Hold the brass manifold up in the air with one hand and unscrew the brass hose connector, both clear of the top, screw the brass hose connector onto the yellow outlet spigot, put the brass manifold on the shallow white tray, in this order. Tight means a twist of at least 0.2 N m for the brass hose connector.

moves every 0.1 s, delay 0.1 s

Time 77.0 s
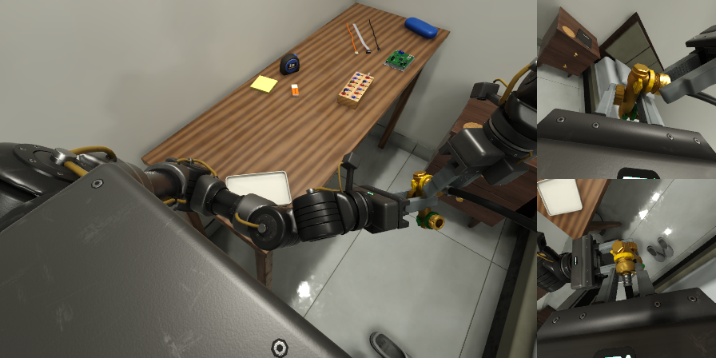C554 R572601315475597501595524519030e618519260 L575612320595513527529436429036e456624334

R497499500487528532500
R496498500486529533500
R496497500486529533500
R496497500486529533500
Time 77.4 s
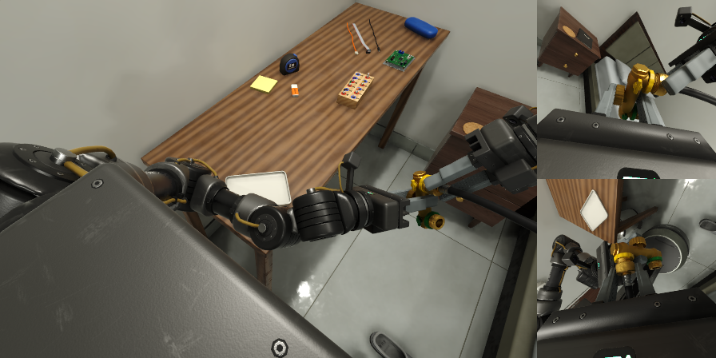C554 R571600315437578501576562478030e631538252 L574612320595514527529436429036e456624334

R497497501486529533500
R498497501486529533500
R499497502486529533500
R499497502486529533500
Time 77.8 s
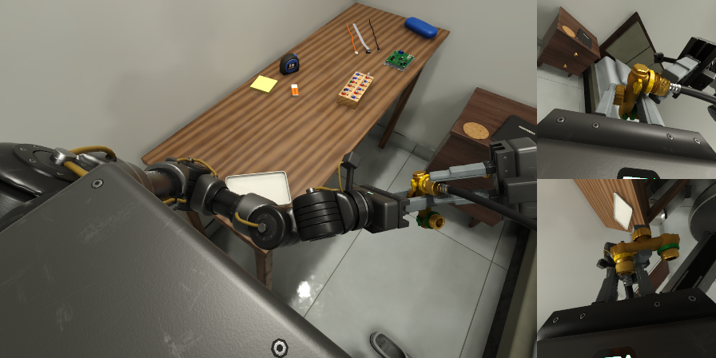C554 R570599316413545521526577442030e641564236 L574612320595513527529436429036e456624335

R499497502486529533500
R500497502486529533500
R501498502486529533500e483557453
R501498502486529533500
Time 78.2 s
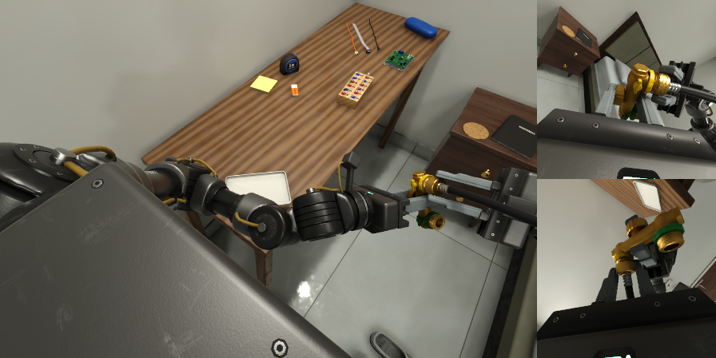C554 R570598317415511551466563430030e639592216 L574612320595513527529436429036e456624335

R502498502485529534500
R502499502486528533500
R502499502486528533500
R502499502486528533500
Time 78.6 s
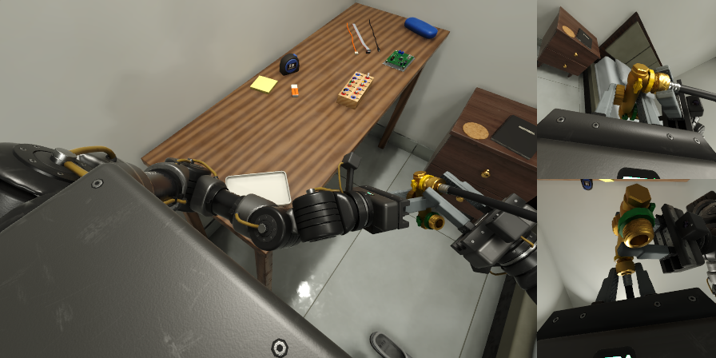C554 R571597318443491581419523446030e629612201 L574612319595513527529436429036e456624334

R502499501486529534500e453542494
R502500501487528532500
R502501501488524529500
R502501501490520525500
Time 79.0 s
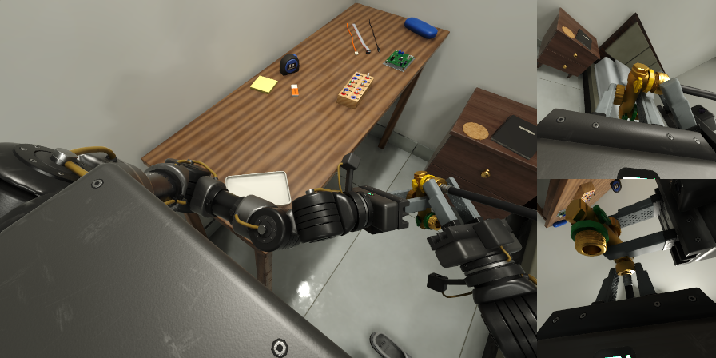C554 R573597318484492598405475483030e611629197 L574612319595513527529436429036e456625334

R501500501493515519500
R501500500495511513500
R500500500497506507500
hold
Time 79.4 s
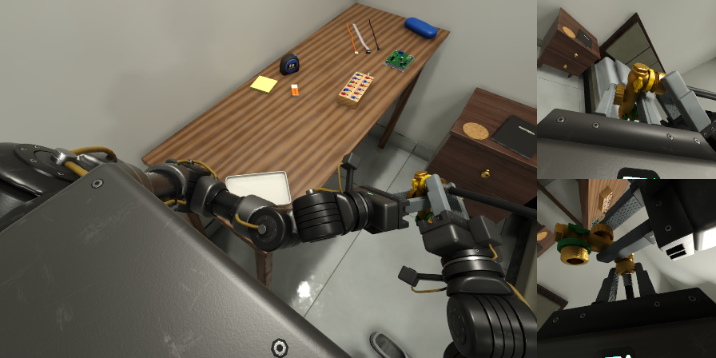C554 R574598318509502600414449509030e588640203 L574612320595513527529436429036e456625334

hold
hold
R500499500500499499513
R501499500501498498500
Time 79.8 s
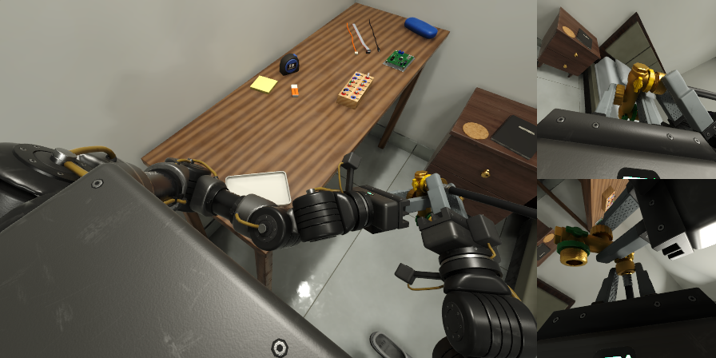C554 R574598318511504599416447511030e584641204 L574612320595513527529436429036e456624334

R501499500503495494500
R500498500505491490500
R499497499508484482500
R498497498510478475500
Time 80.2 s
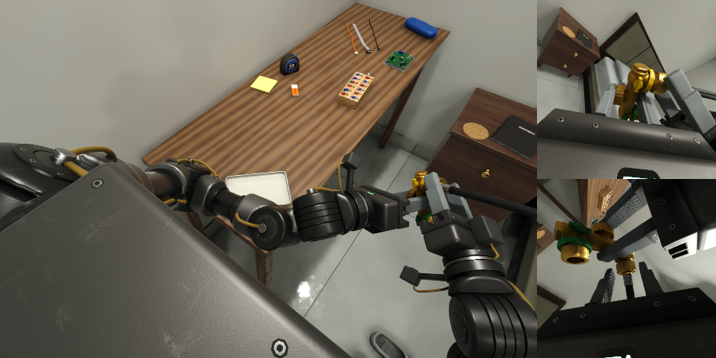C554 R574597319505499600412454504043e594638202 L575612320595513527529436429036e456624334

R497498497513471468500
R496499497516465462500
R496500496517462459500
R496501496517462458500
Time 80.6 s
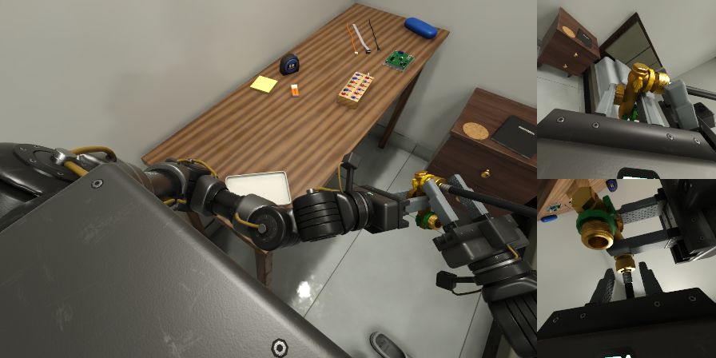C554 R573596318466488593406495465043e621621197 L574612320595513527529436429036e456624334

R496501496517462458500
R497502496517462457500
R498502496517462457500
R498502497517462458500
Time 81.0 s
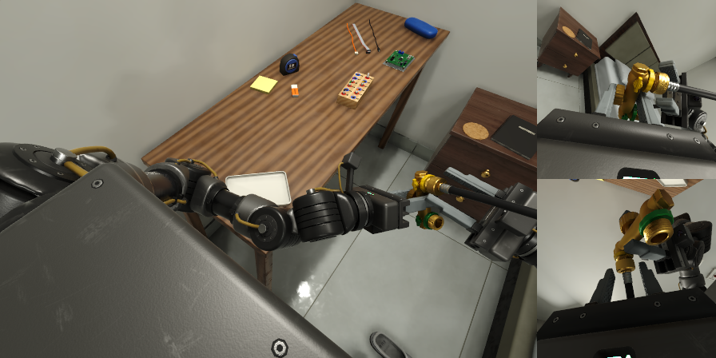C554 R571597317421503562449552432043e637598210 L575612320595513527529436429036e456625334

R499502497517462458500
R500502497517462457500e496406564
R500502497518462457500
R501502497518462457500
